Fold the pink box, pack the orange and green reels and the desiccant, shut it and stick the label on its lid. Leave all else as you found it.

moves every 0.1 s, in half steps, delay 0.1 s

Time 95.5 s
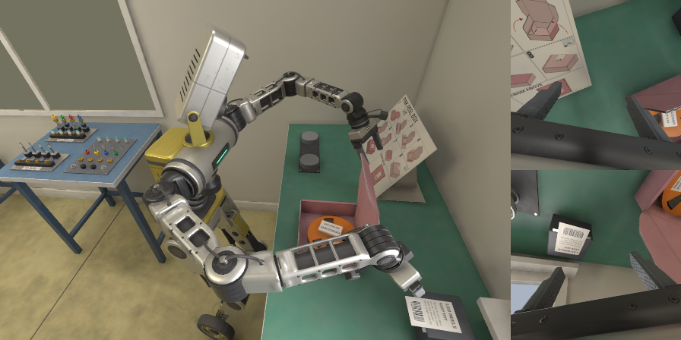C541 R578663336549585518460504592099e480624319 L598663450540585467432504427100e528617522

R494500516 L489500491
R486500525 L478500483
R468500525 L461500490
R451502516 L448504502
R446508513 L442508508
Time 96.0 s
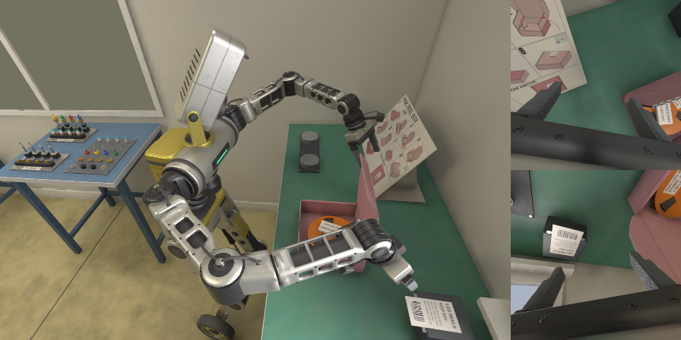C541 R575663340549585517461504592099e477623316 L594663448540585467432504427100e527617524

R447512515 L447512506
R460512515 L460512500
R474512517 L471512493
R483510520 L475510489
R484510521 L478510486
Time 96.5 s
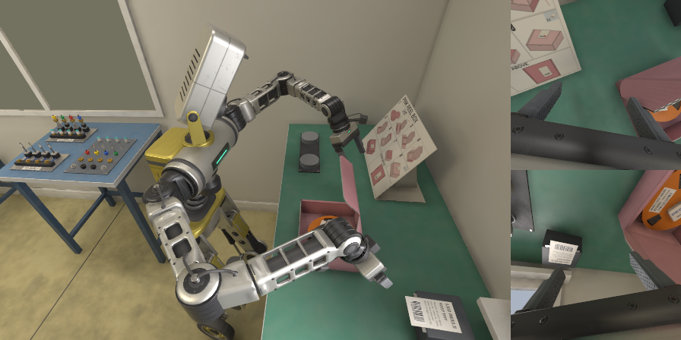C541 R563665343550585517461505592098e468624310 L582665449541585467432504427099e523619530

R487506523e496490499 L480506483
R490506526e500492500 L483504480e505490491
R492504533 L481504473
R491504537 L479504466
R491504543 L478504462
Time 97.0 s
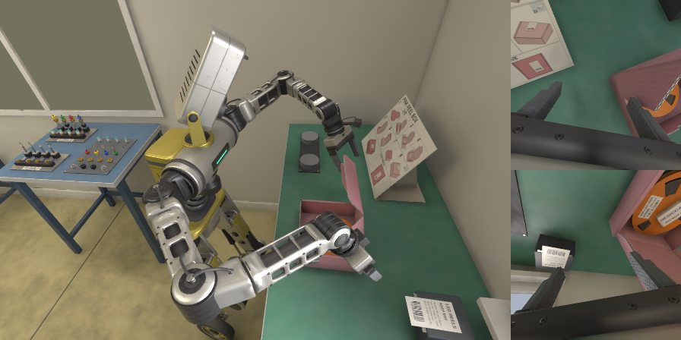C541 R559666349549585518460504592099e466623309 L576666445540585467432504427100e523618529

R490508545 L476506460
R480516538 L467516471
R466526529 L458526484
R456540520 L453540496
R451552513 L452552503
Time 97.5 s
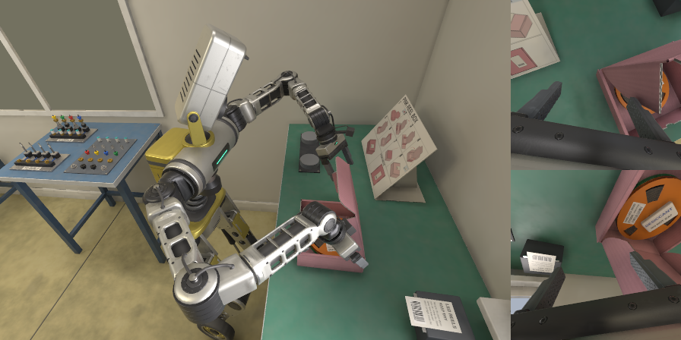C541 R554669358549585517460504592099e466624309 L567669438540585467432504427100e526618525

R455562509 L457560507
R462566507 L463566505e499518504
R473566506 L472566505
R480560504 L479560503
R487548502 L487548502
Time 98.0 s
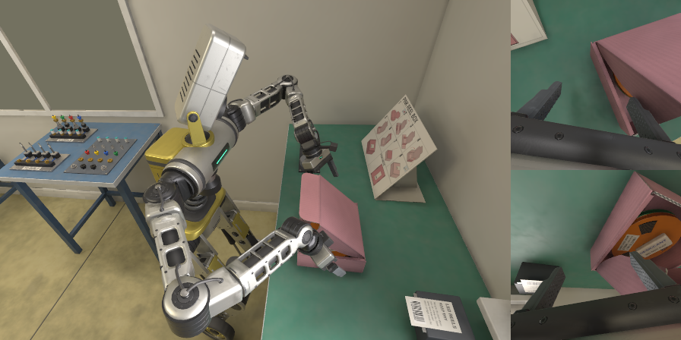C541 R543685361549585518460504592099e460630306 L556685439540585467432504427100e525623527

R494534500e502506501 L494536500
R497518500e500502500 L497534500
R498502499500498500500e500496500 L499534502
R486484485495492503500e488486495 L499522502
R471466472488484505500
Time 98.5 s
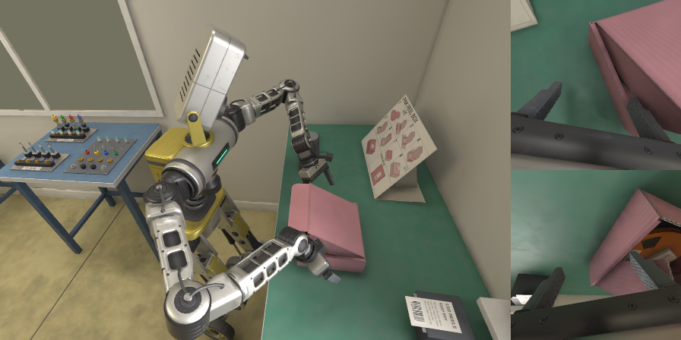C541 R541693361549585518460504591099e459633306 L554695439540585466431503427100e526627527

R457444476483478507500
R448430486481474510503
R451424502481472510500
R457426516481472510503
R469436532481472510500
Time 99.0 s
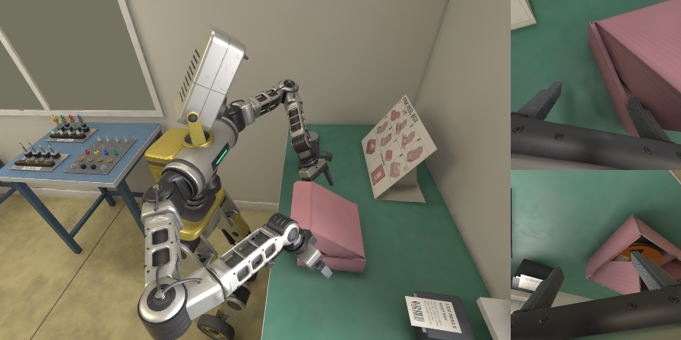C541 R529678357540590514441514580102e452624303 L554695439540584464432502427100e525628528

R482448545482472511500
R493466560482472511500
R500480572484470512504e576464540
R507494583485470511500e584466553
R509508590485472511500e588472564
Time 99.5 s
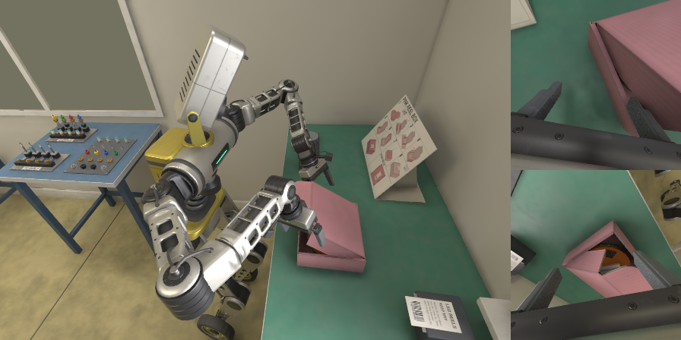C541 R524665371528596507421519558110e465615310 L554695439540584464432502427100e525628528

R508520594487472512500
R508526594489472512500
R504534589491472511500
R504536578491472511500
R506532553491474511500
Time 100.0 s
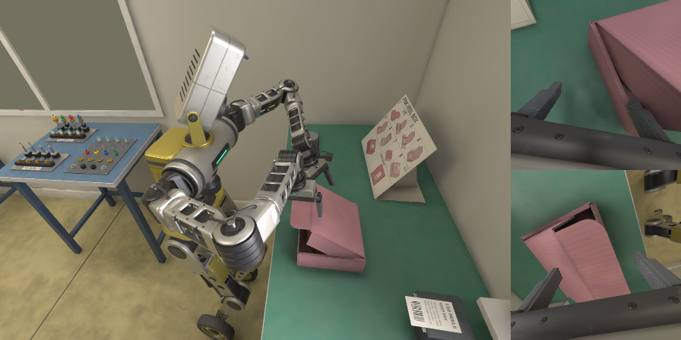C541 R525671396517599501406515532110e488611329 L554695439540584464432501427100e525628528

R507526528495480509500
R505514510499490504500
R500506503
L500516503
hold
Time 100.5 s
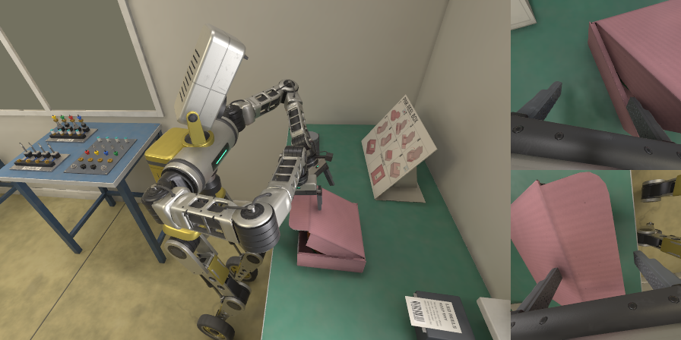C541 R526676404511599498402511517110e494613338 L554695439540584464432501427100e525628527

R503504500500498503500
R513514498502498510500
R525526496504500514500
R528536493500500500500
R524540494496500483500
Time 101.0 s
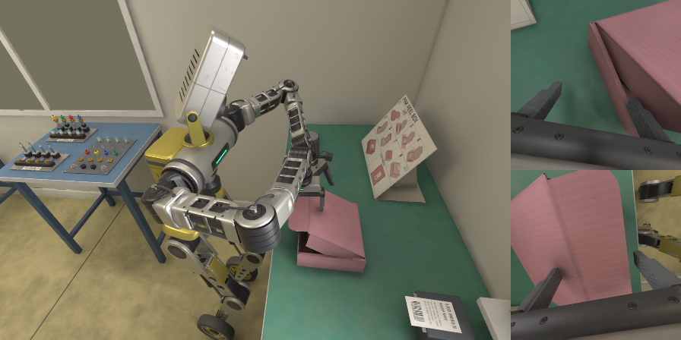C541 R529678404507600499402507517109e495616339 L554695439540584464432502427099e526628527

R525538493495502472500
R536536492495502469500
R543534490495500472500
R546530490497500476500
R542528492499502492500
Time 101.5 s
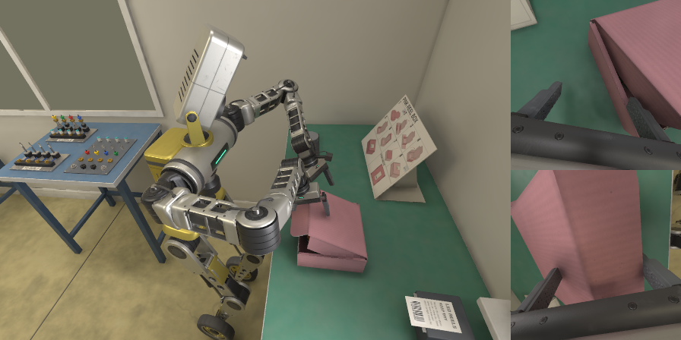C541 R535685403531595495406532515110e495617339 L554695439541584465432502427099e526628527

R531526492501502508500
R518530495503502524500
R510536495505502539500 L502514504
R497544497507502549500 L501500508
R486552498508502555500 L503480518
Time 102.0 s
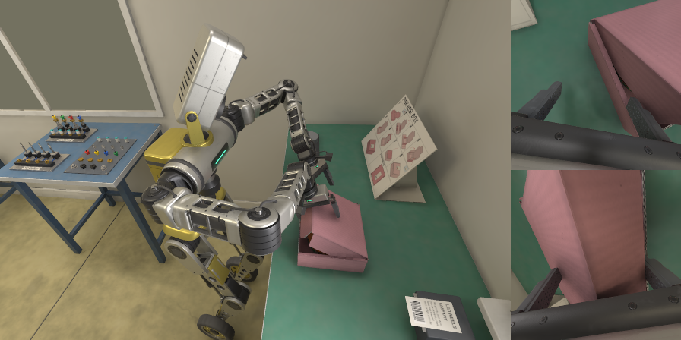C541 R543687401533594495407533515110e496619340 L554695439541584465432502427100e526628527

R473546500509502553500 L503456542
R469530502508502542500 L497444561501500498500
R468522504505500534500 L493464544
R470522503503500530500 L498488514
R483516501504502520500 L503500500
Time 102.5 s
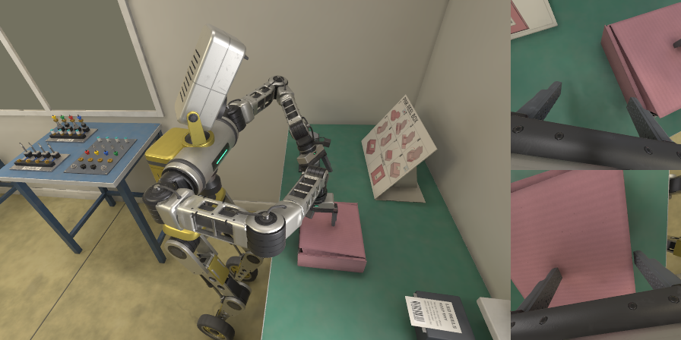C541 R538695402502600500401502516110e498626343 L553686450540585467432504427100e515626537

hold
hold
R499488492504496495500 L502484501506494505500
R506472481508492485500e479480460 L503470505512490511500
R521460458511490475500e465470440 L505464507517486515500
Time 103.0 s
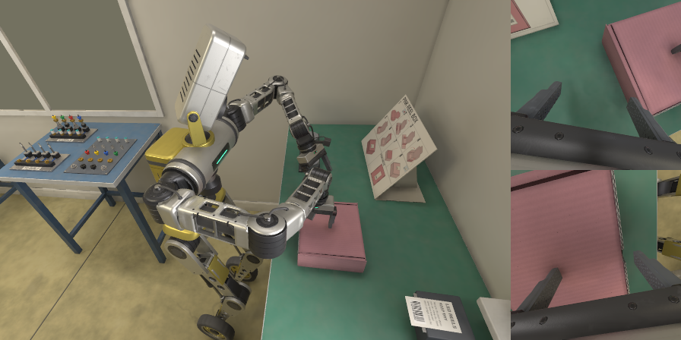C541 R537695402497600502401497515110e498627342 L554685450540586469433504426100e516625537

R530458439512488471484e453480427 L506466508518484519500
R539464422511488470500e446490426 L505476507517484520500
R544472414508490467469 L500488506513484522500e524474470
R547480411506492466500 L497496503508488521500
R547486411506492466481 L497498500502490515500
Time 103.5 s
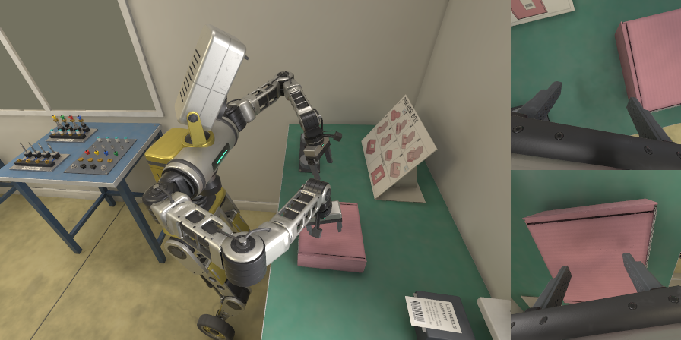C541 R545685385524596513403523506074e485622324 L555677452526596487443505418100e523618529

R545496412505492464500 L497500500499494510500
R545502412503494463482
R543508415503496463500
R540512418502496464491
R537516421500496463500
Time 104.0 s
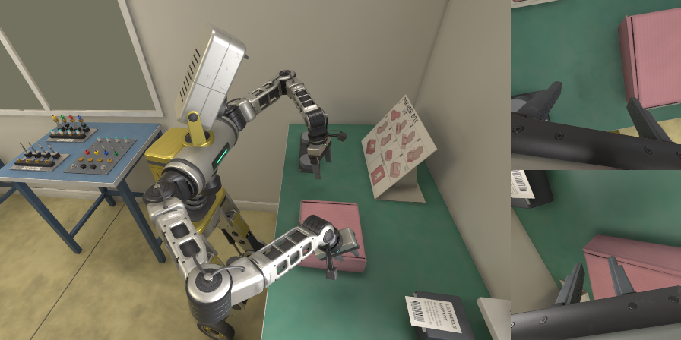C541 R558684360554582519416555501037e469628310 L554677452519598489447501415100e524617528

R535518424500498463500
R531520429500500463500
R530520433500502463500
R527520436499502462500
R527518442498502463500
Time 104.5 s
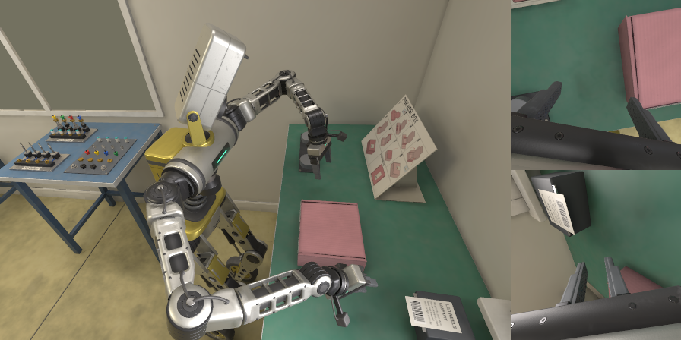C541 R567689340578559520440580500028e458638306 L554677452519598489447501415100e524617528

R526518449498502463500
R530516457498504463500
R532516464498504463500
R534512471498506463500
R533510481498506469500
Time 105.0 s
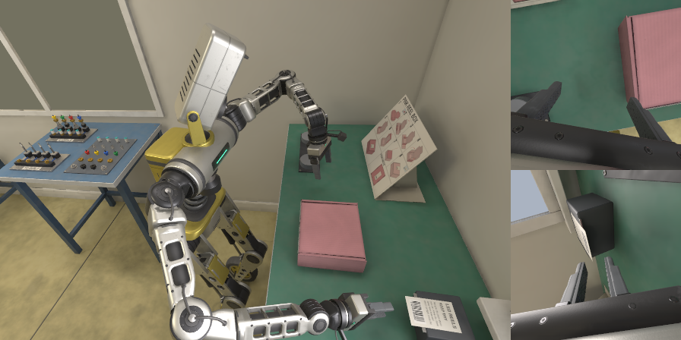C541 R575694327594529517471596499028e455656309 L554677452519598489447501415100e524617528

R526508491499506477500
R515502498498504487500
hold
hold
hold
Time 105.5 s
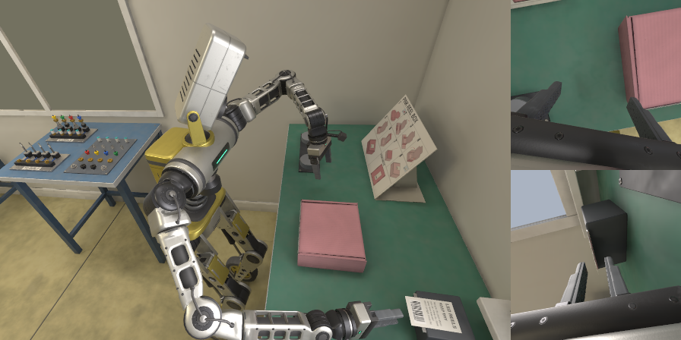C541 R580696324598512513488599498028e457668317 L554677452519598489447501415100e524617528

R530500505
R557500508500500500496
R557498508
R539500505500500500476
R519498503
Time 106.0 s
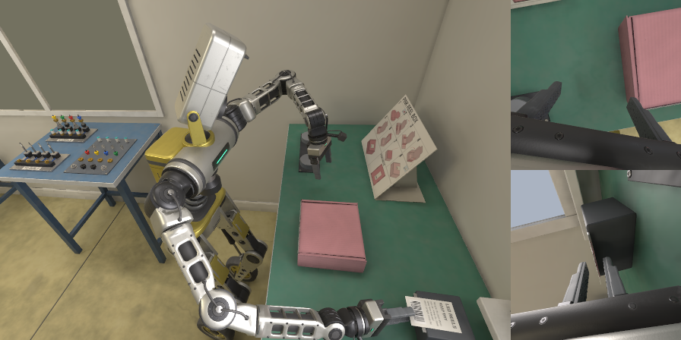C541 R589696325598512514488599498024e467665320 L554677452519598489447501415100e524617528

R507498501
hold
R502496501
R499486502
R498474499
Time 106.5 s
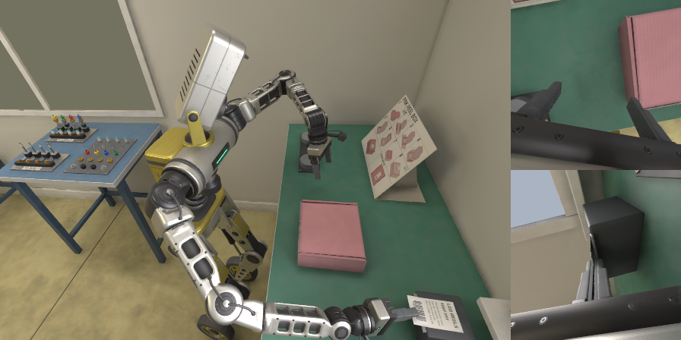C541 R592695326598512514488599498000e470664322 L554677452519597489447501415100e524617528

R493460499
R489450501
R490466502
hold
R500500500
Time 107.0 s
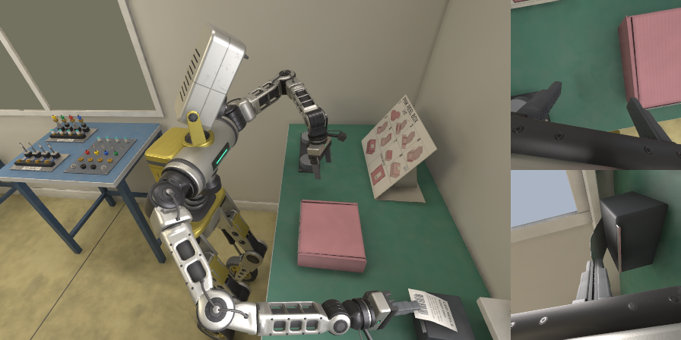C541 R590685326598512513488599498000e466661317 L554677452519597489447501415100e524617528

hold
hold
hold
R485480514503498505500
R471460533504496511500
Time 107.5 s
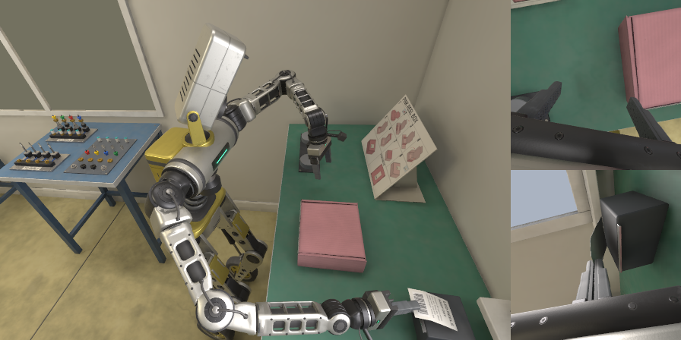C541 R590685326598512513488599498000e466661317 L554677452519598489447501415100e524617528

R462452555505496515500
R462456576506496521500
R463462587506496524500
R462470589506496527500
R459480586508498531500
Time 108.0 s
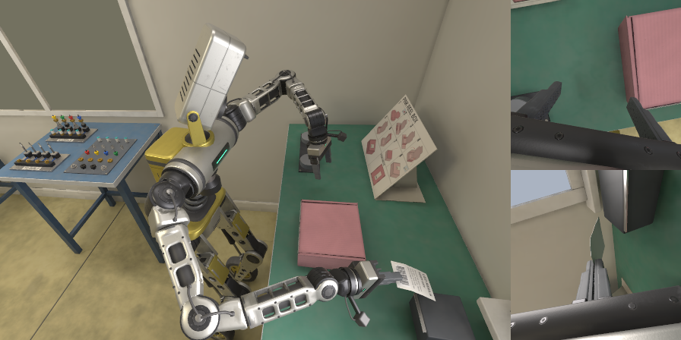C541 R581674342595527518472596502000e459659312 L554677452519598489447501415100e524617528

R456486586508498534500
R452488588506498532500
R448490587505500531500
R448492587505502528500
R448492590504502525500
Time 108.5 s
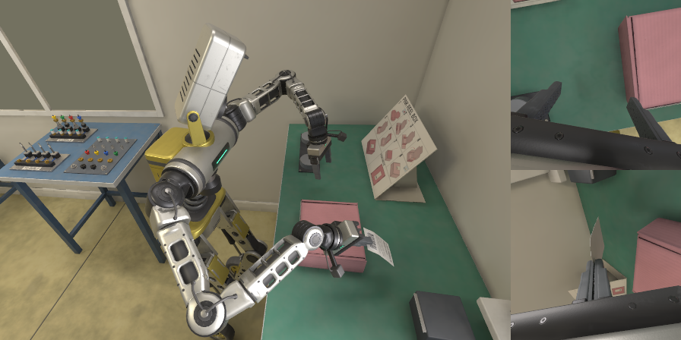C541 R568669366583552521446584508000e465656314 L554677452519598489447501415100e524617528

R448494590503502524500
R452498585503502521500
R462510570501502520500
R472524550501502520500
R473540527505502528500
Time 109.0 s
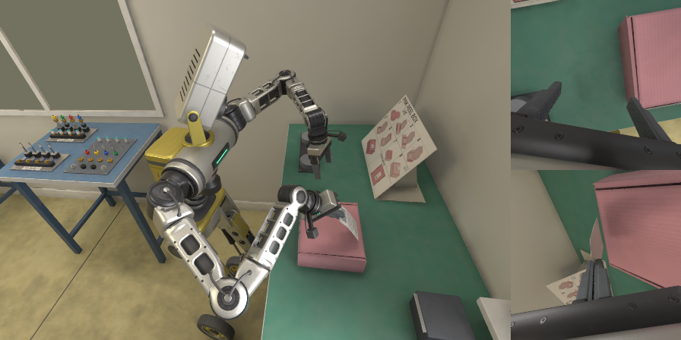C541 R555669389570568521429570511000e477655322 L554677452519598489447501415100e524617528

R471554512507500535500
R466554505505500537500
R463550505507500538500
R475542504507500538500
R487536502507500538500
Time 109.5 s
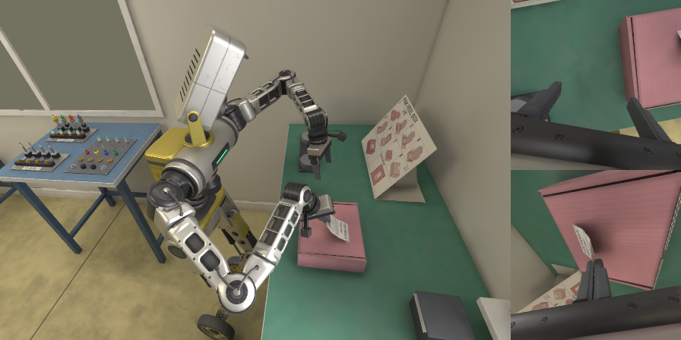C541 R546681394547585524412544515000e479657325 L554677452519598489447501415100e524617528

R494528500507500538500
R500524500505500537500
R503524500505500537500
R504524501505500534540
R499510510504500525540
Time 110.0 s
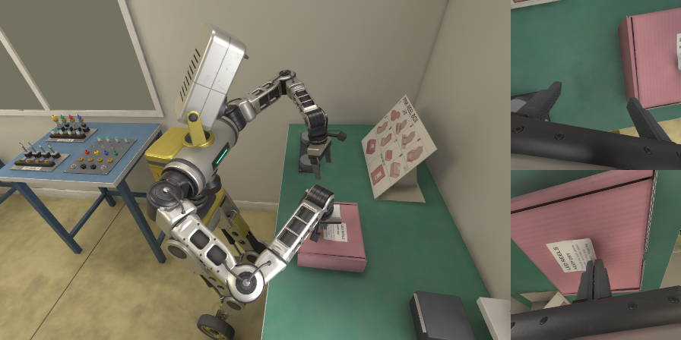C541 R544690394514594530402509517000e485656331 L554677452519597489447501415100e524617528

R496500520503500518540
R507500519501500508540
R516510506500500503540
R514510499500500500516
hold
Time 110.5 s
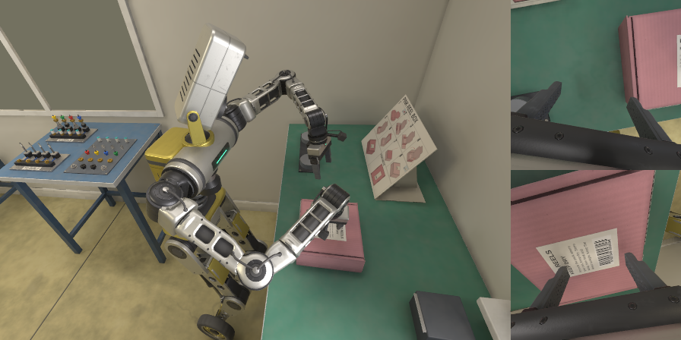C541 R546692397499595532402493516085e490655337 L554677452519597489447501415100e524617528

hold
hold
hold
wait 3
R499514504500502500500
R496526507500504500500
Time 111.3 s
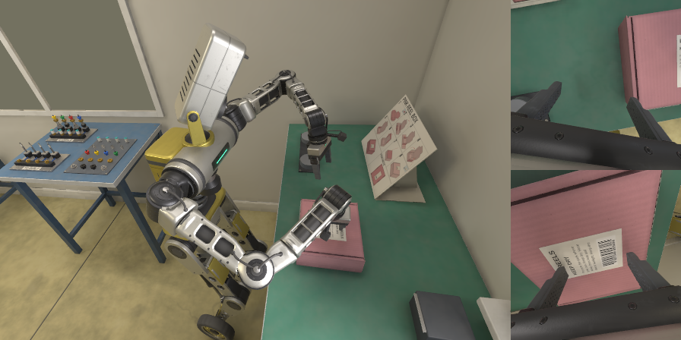C541 R546692397499595532402494516090e490655338 L554677452519598489447501415100e524617528

R498520506
R495504503
R476490506
R457480510
R459494507
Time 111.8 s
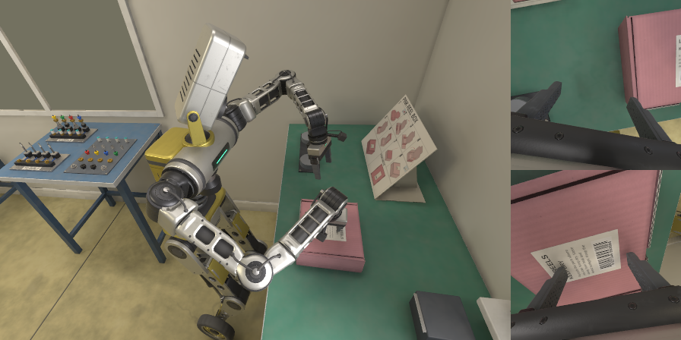C541 R544695398500595532402494518090e489657337 L554677452519598489447501415100e524617528

R469520505
R485522502
R492504503
R473488506
R454478510
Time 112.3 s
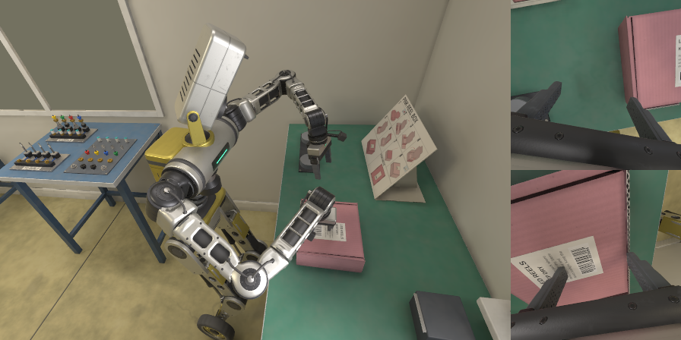C541 R537695400501595532402495518090e485659334 L554677452519598489447501415100e524617528

R457496507
R469522505
R485522502
hold
hold
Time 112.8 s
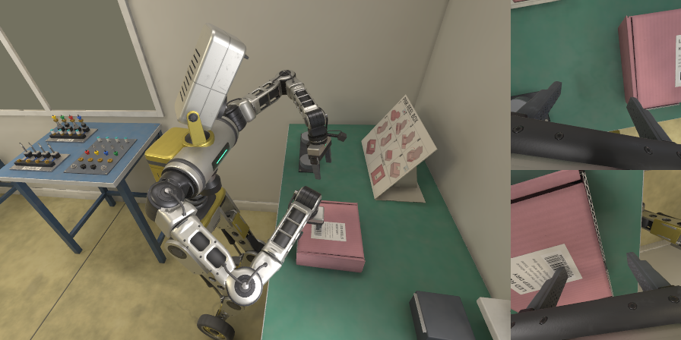C541 R528696401501595532402495518090e482661331 L554677452519598489447501415100e524617528

R497482497
R491460489502500501519
R474444472
R456440456
R447440448
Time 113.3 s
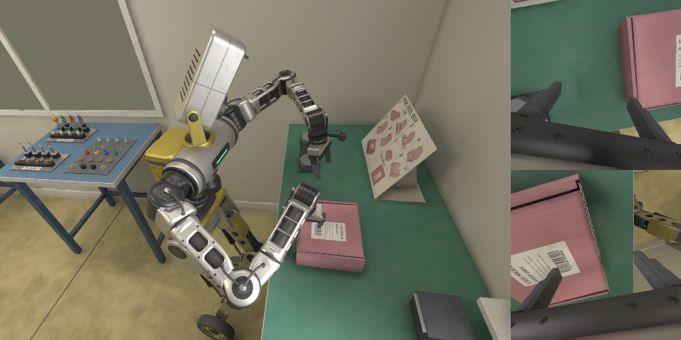C541 R525688398501595532402494519109e481658328 L554677452519598489447501415100e524617528

R444440448
R446440450
R449444452
R467466471
hold
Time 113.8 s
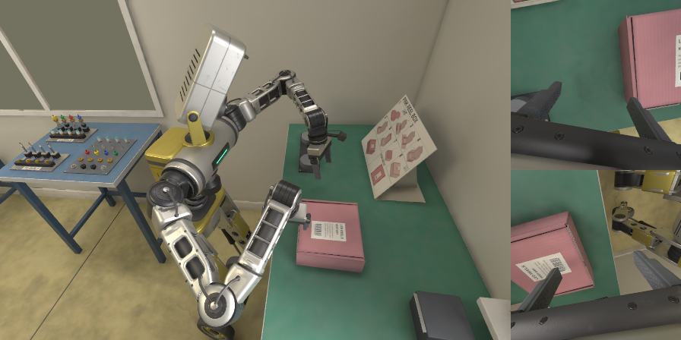C541 R511672385501595533402495519109e470651315 L554677452519598489447501415100e524617528

R500500500
hold
hold
hold
hold
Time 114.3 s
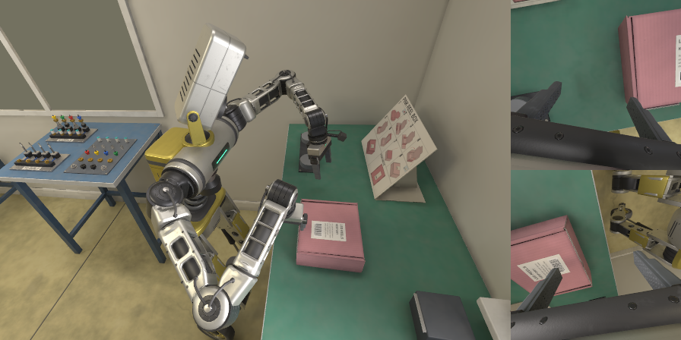C541 R509671383501595533402494518109e469650314 L554677452519598489447501415100e524617528

hold
hold
hold
hold
hold
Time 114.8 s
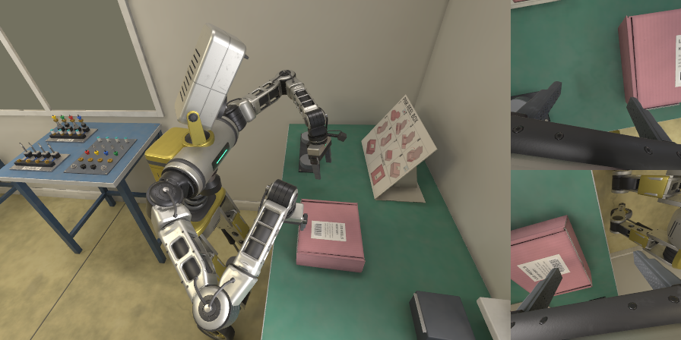C541 R509671383500595532402494518109e469650314 L554677452519598489447501415100e524617528

done
